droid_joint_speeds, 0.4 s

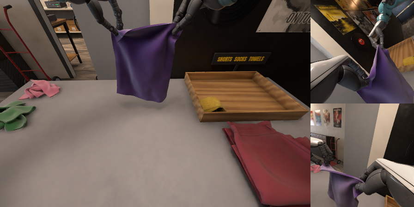R joints 133 35 -98 84 107 -45 51, 623 -61 1193, 5 59 -80, 97 17 18, 0, tips 15 35 125, 21 48 125, 5 49 127. L joints 117 41 -72 86 96 -56 5, 621 118 1192, 30 -30 -91, -64 64 -42, 2, tips 15 -37 125, 21 -54 126, 4 -53 126. Torso joints 221. Base. Head 0 43. Camera 188 0 1279, 73 0 -68, 0 -100 0

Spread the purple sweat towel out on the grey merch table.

[0.00, 0.00, 0.00, 0.00, 0.00, 0.00, 0.00, 1.00, 0.000, 0.000, 0.000, 0.000, 0.000, 0.000, 0.000, 0.000, 0.000, 0.00, 0.00, 0.00, 0.00, 0.00, 0.00, 0.00, 1.00, 0.000, 0.000, 0.000, 0.000, 0.000, 0.000, 0.000, 0.000, 0.000, 0.000, 0.000, 0.000, 0.000, 0.00, 0.00]
